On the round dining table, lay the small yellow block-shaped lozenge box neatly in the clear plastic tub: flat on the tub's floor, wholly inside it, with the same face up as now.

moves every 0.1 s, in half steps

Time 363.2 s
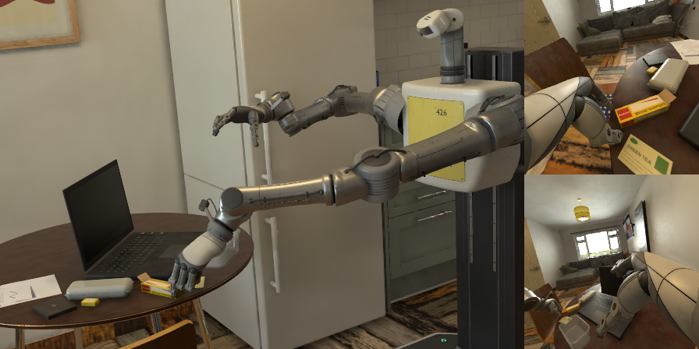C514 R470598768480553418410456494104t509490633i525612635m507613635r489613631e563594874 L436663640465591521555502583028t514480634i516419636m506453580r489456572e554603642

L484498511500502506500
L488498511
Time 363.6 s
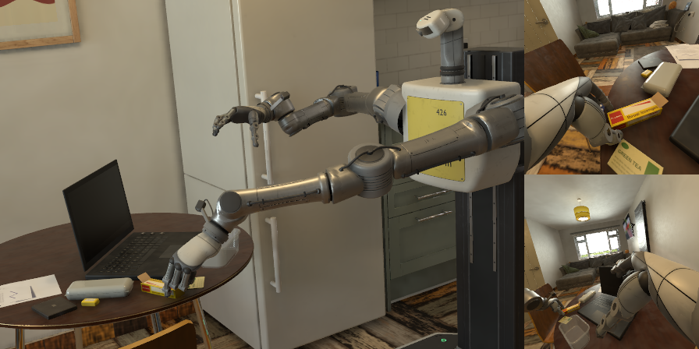C514 R470598768480553418410456494104t509490633i525612635m507613635r489613631e563594874 L432663642463590521556503583028t514480634i516419636m506453580r489456572e552602649

L501496503
hold
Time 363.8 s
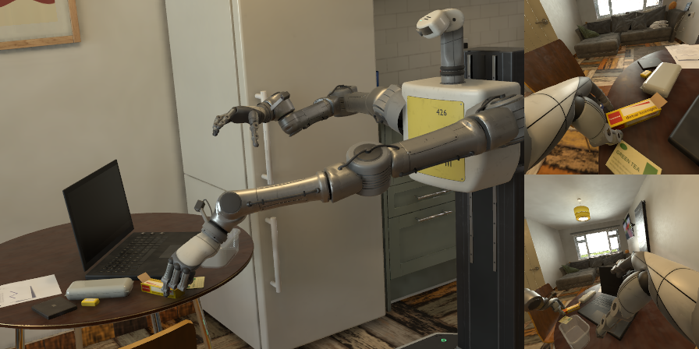C514 R470598768480553418410456494104t509490633i525612635m507613635r489613631e563594874 L431663642463590522556503583028t514480634i516419636m506453580r489456572e551602651

hold
hold
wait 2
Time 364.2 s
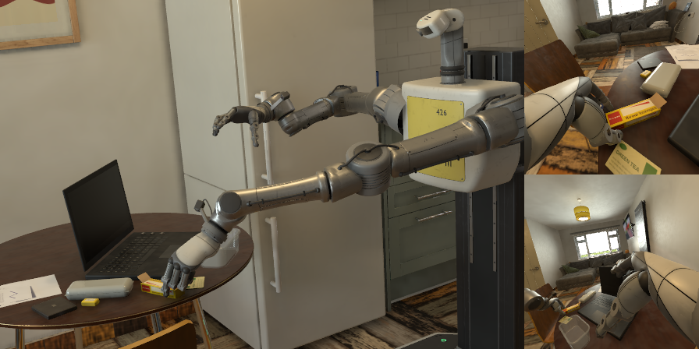C514 R470598768480553418410456494104t509490633i525612635m507613635r489613631e563594874 L431663642463590521556503583028t514480634i516419636m506453580r489456572e551602651

L508496501
hold
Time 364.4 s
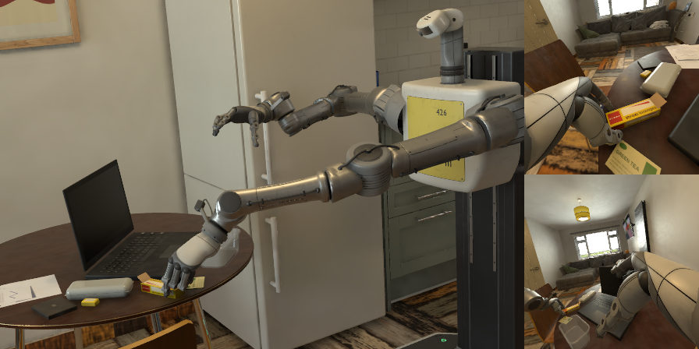C514 R470598768480553418410456494104t509490633i525612635m507613635r489613631e563594874 L432663642463590521556504583028t514480634i516419636m506453580r489456572e551602650

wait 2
Lt501498500i500502500
Lt501494500i500505500
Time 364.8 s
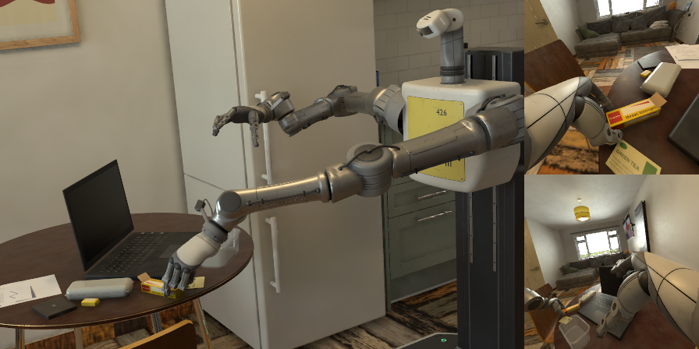C514 R470598768480553418410456494104t509490633i525612635m507613635r489613631e563594874 L432663642463590521556503583026t514479634i516420636m506453580r489456572e551602650

Li500506500
Lt501495500i500506500
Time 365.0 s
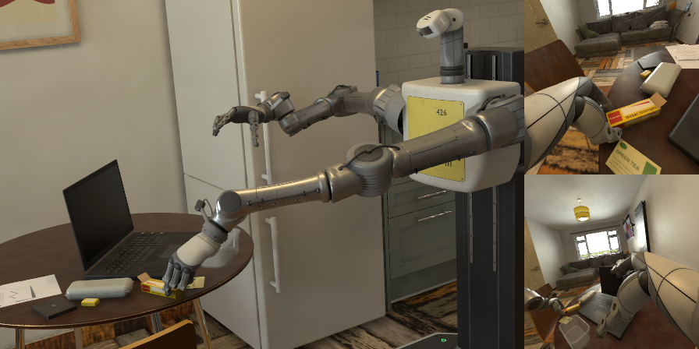C514 R470598768480553418410456494104t509490633i525612635m507613635r489613631e563594874 L432663642463590521556503583020t514475634i517423636m506453580r489456572e551602650

Lt501496500i500506500
Lt501496500i500506500
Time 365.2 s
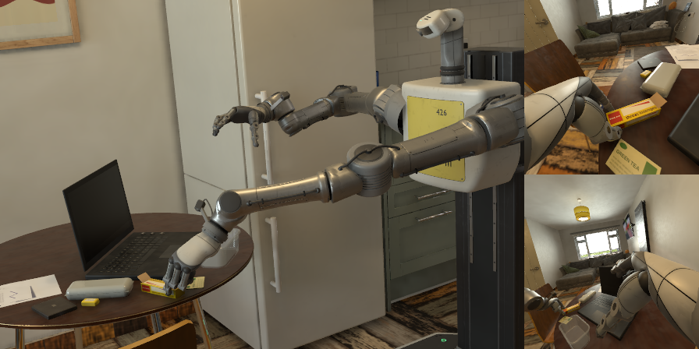C514 R470598768480553418410456494104t509490633i525612635m507613635r489613631e563594874 L432663642463590521556503583018t515473635i517426636m506453580r489456572e551602650

Lt500499500i500502500
Lt500495499i500505499m500500499r500500499
Lt501491497i501510497m500500497r500500497
Lt501488497i501512497m500500496
L506494502t501489497r500500497
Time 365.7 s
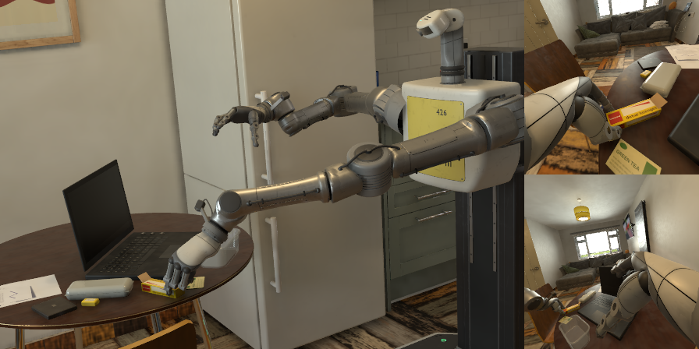C514 R470598768480553418410456494104t509490633i525612635m507613635r489613631e563594874 L432663642463590521556503583016t515473634i517427636m506453578r489456570e551602650

L506482502t501487497i501512497m500500497r500500497
L506464502t501487497m500500497r500500497
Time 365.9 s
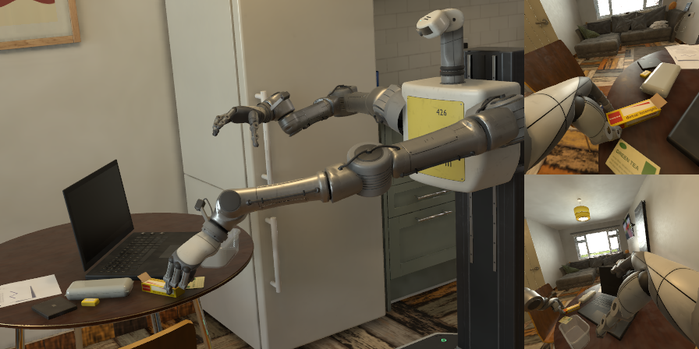C514 R470598768480553418410456494104t509490633i525612635m507613635r489613631e563594874 L432662643463590521556504583016t515472634i516428635m507453575r489456567e551602649

L509442505t501488497m500500497r500500497
L511426512499504502500t501488497m500500497r500499497
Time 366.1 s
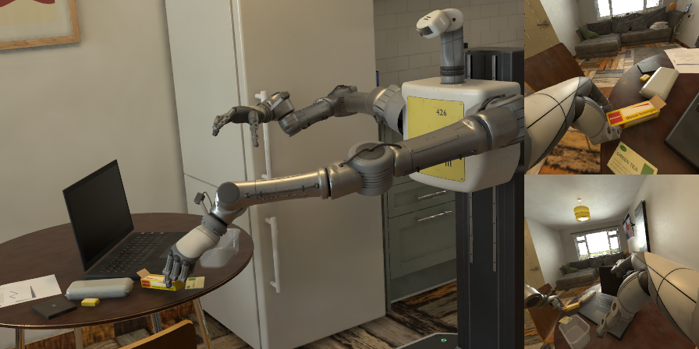C514 R470598768480553418410456494104t509490633i525612635m507613635r489613631e563594874 L432657643463590521556504583016t515472634i516428635m507453573r489456566e552600646

L516416522499514504500t501488498m500500497r500499497
L518416534497526503500t500488498m500500497r500499497
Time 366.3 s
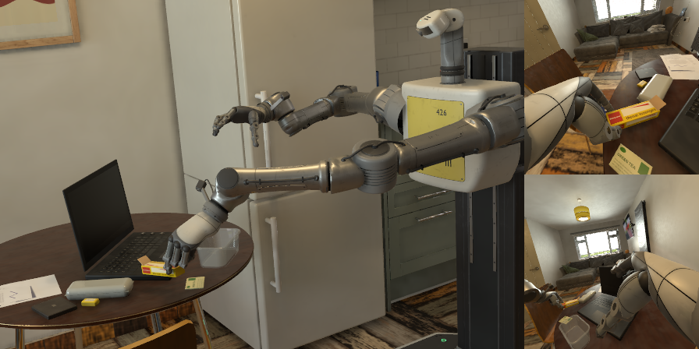C514 R470598768480553418410456494104t509490633i525612635m507613635r489613631e563594874 L433649645462590522559505581016t515472634i516428635m507453571r489455564e554597640

L521432539494534504500t500488497m500499497r500499497
L520448541492536506500t500488497
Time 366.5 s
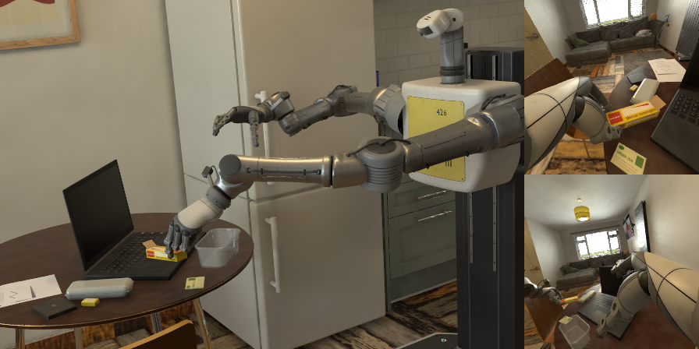C514 R470598768480553418410456494104t509490633i525612635m507613635r489613631e563594874 L434643648463590524565507575016t515473634i516428635m507453570r489455562e556596635

L521462539492536506500t500488497r500499498
L521470539491536508500t500488497m500499499r500499499
